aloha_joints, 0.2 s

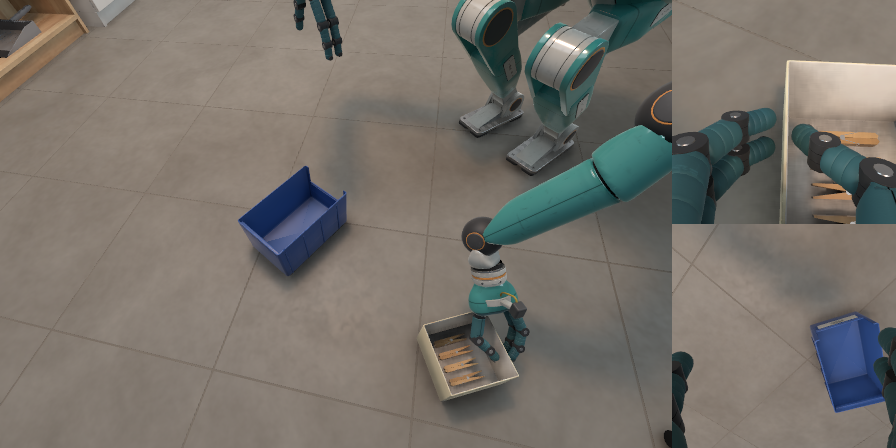R joints 88 72 -40 113 75 -96 -33, 560 -238 400, 0 0 -100, 0 100 0, 126, tips 0 -75 146, 12 74 147, -12 74 147. L joints 83 43 -88 50 -155 66 51, 582 441 74, 23 70 -67, 95 -32 -1, 11, tips 0 14 146, 12 -14 147, -12 -14 147. Torso joints 14. Camera 896 418 763, -25 -50 -83, -84 53 -6
[1.453, 0.754, -1.527, 0.867, -2.709, 1.160, 0.897, 0.09, 0.000, 0.014, 0.146, 0.012, -0.014, 0.147, -0.012, -0.014, 0.147, 1.544, 1.252, -0.701, 1.966, 1.312, -1.682, -0.571, 1.00, 0.000, -0.075, 0.146, 0.012, 0.074, 0.147, -0.012, 0.074, 0.147, 0.014]

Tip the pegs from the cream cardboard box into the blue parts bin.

[1.453, 0.754, -1.528, 0.867, -2.708, 1.160, 0.897, 0.00, 0.000, 0.008, 0.146, 0.012, -0.008, 0.147, -0.012, -0.008, 0.147, 1.544, 1.252, -0.701, 1.966, 1.312, -1.682, -0.571, 1.00, 0.000, -0.075, 0.146, 0.012, 0.074, 0.147, -0.012, 0.074, 0.147, 0.014]
